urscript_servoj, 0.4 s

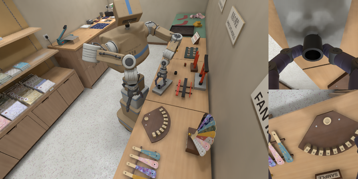R joints -48 136 44 98 -71 26 47, 399 -391 250, 0 0 -100, 0 100 0, 126, tips 0 -74 146, 0 74 147. L joints 78 8 -99 92 -62 -10 -9, 337 4 65, 0 -31 -95, 100 2 -1, 24, tips 0 20 145, 0 -21 146. Torso joints 569. Base. Camera 788 -749 885, -52 49 -70, 75 66 -10
servoj([-0.8407, 2.3803, 0.7642, 1.7043, -1.2417, 0.4579, 0.8125]) # right
rq_move(0) # right
set_thumb([0.000, -0.074, 0.146]) # right
set_index([0.000, 0.074, 0.147]) # right
servoj([1.3584, 0.1457, -1.7201, 1.6138, -1.0773, -0.1816, -0.1484]) # left
rq_move(206) # left
set_thumb([0.000, 0.020, 0.145]) # left
set_index([0.000, -0.021, 0.146]) # left
set_torso([0.569])
set_base([0.000, 0.000, 0.0000])

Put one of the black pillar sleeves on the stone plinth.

servoj([-0.8408, 2.3796, 0.7636, 1.7034, -1.2415, 0.4582, 0.8109]) # right
servoj([1.3397, 0.1419, -1.7340, 1.6025, -1.0589, -0.2033, -0.1674]) # left
rq_move(236) # left
set_thumb([0.000, 0.005, 0.140]) # left
set_index([0.000, 0.001, 0.138]) # left
